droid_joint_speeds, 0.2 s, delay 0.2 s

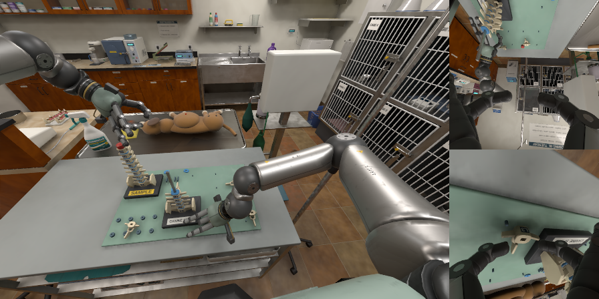R joints 80 32 -101 130 -61 -36 70, 405 -11 35, 30 34 -89, -34 91 24, 42, tips 0 -31 129, 23 103 129, 0 29 131, -23 101 131. L joints 122 38 -120 70 -54 72 -46, 613 166 369, -15 -76 -64, 98 -19 -1, 39, tips 0 29 128, 23 -102 129, 0 -27 130, -23 -103 129. Torso joints 782. Base. Camera 138 -14 636, 73 -13 -67, -18 -98 0

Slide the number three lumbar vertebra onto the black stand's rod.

[-0.02, 0.01, -0.01, -0.02, 0.03, -0.01, -0.04, 0.81, 0.000, 0.037, 0.000, 0.000, 0.000, 0.000, 0.000, -0.036, 0.000, 0.000, 0.000, 0.000, 0.00, -0.01, -0.01, -0.01, 0.00, 0.01, 0.00, 0.69, 0.000, 0.000, 0.000, 0.000, 0.000, 0.000, 0.000, 0.000, 0.000, 0.000, 0.000, 0.000, 0.000, 0.000, 0.000, 0.00]
